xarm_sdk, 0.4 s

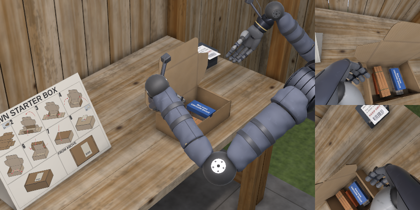R 543 -47 240, 6 91 -42, 49 -39 -78, 68, tips 15 5 125, 21 89 125, 4 88 126, -13 89 122, -27 89 109. L 488 328 217, -17 -75 -64, -92 -10 37, 58, tips 15 -10 124, 21 -83 125, 4 -83 126, -12 -84 122, -27 -86 109. Base. Camera -476 1336 1180, 59 -57 -58, -69 -72 1
right.set_servo_cartesian([542.7, -47.2, 240.3, -118.1, -28.0, 10.5])
right.set_gripper_position(603)
right.move_thumb(15.0, 5.3, 124.8)
right.move_index(21.1, 88.8, 125.2)
right.move_middle(3.9, 88.1, 125.5)
right.move_ring(-12.7, 88.9, 121.9)
right.move_little(-27.3, 88.6, 109.4)
left.set_servo_cartesian([488.1, 328.4, 217.1, 149.5, -42.5, -61.9])
left.set_gripper_position(517)
left.move_thumb(15.2, -9.8, 124.4)
left.move_index(21.4, -83.1, 125.3)
left.move_middle(3.6, -83.2, 125.6)
left.move_ring(-12.5, -83.7, 121.8)
left.move_little(-27.4, -85.9, 108.8)
base.move(0.0, 0.0, 0.0)

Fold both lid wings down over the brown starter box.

right.set_servo_cartesian([542.7, -47.3, 240.3, -118.1, -28.0, 10.5])
right.set_gripper_position(608)
right.move_thumb(15.3, 4.5, 124.3)
right.move_index(21.2, 89.0, 125.2)
right.move_middle(4.4, 88.5, 125.6)
right.move_ring(-12.7, 89.1, 121.8)
right.move_little(-27.8, 90.9, 108.6)
left.set_servo_cartesian([497.1, 340.3, 225.2, 135.8, -40.8, -38.6])
left.move_thumb(15.3, -9.9, 124.4)
left.move_middle(3.7, -83.2, 125.5)
left.move_ring(-12.4, -83.9, 121.9)
base.move(0.1, 0.0, 0.0)
